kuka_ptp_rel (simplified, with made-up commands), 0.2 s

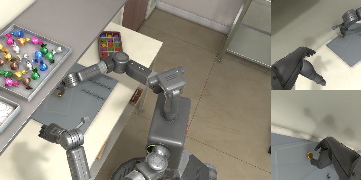R joints 98 21 -86 74 51 -94 87, 654 -145 66, 1 -2 -100, 80 -60 2, 18, tips 15 23 124, 15 70 125, 6 44 74, -10 40 66, -22 39 59. L joints 98 58 -49 105 87 -88 30, 495 241 266, 6 -18 -98, -94 33 -11, 96, tips 15 12 123, 21 -106 124, 4 -106 125, -13 -107 122, -28 -104 102. Torso joints 209. Base. Camera 157 868 1495, 5 -63 -77, -96 -24 13

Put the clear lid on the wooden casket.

R: PTP_REL {A1 -0.39, A2 -0.25, A3 0.13, A4 -0.11, A5 -0.16, A6 0.58, A7 0.00}
R: GRIP(18.5)
